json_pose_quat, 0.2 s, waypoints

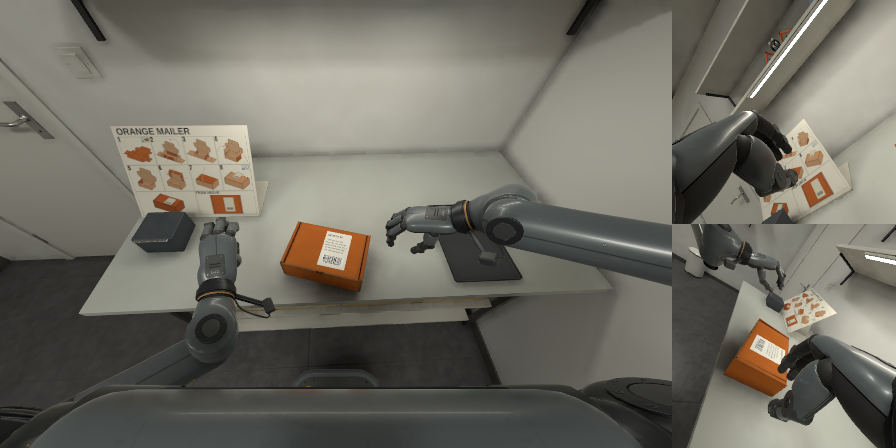R 419 -164 989, 7 16 -99, 39 90 17, 40, tips 16 18 124, 26 75 125, 6 75 125, -15 75 121. L 423 241 1010, 77 25 -59, -59 -7 -80, 23, tips 17 -27 124, 25 -67 125, 6 -67 125, -14 -67 121. Base. Head 0 52. Camera 125 0 1444, 62 0 -79, 0 -100 0
{"right": {"position": [0.419, -0.164, 0.989], "rotation": [0.017, 0.203, 0.975, 0.084], "gripper": 0.040, "thumb": [0.016, 0.018, 0.124], "index": [0.026, 0.075, 0.125], "middle": [0.006, 0.075, 0.125], "ring": [-0.015, 0.075, 0.121]}, "left": {"position": [0.423, 0.241, 1.010], "rotation": [0.381, -0.690, 0.564, -0.244], "gripper": 0.023, "thumb": [0.017, -0.027, 0.124], "index": [0.025, -0.067, 0.125], "middle": [0.006, -0.067, 0.125], "ring": [-0.014, -0.067, 0.121]}, "base": [0.000, 0.000, 0.000], "head": [-0.001, 0.908]}

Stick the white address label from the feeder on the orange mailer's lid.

{"done": true}
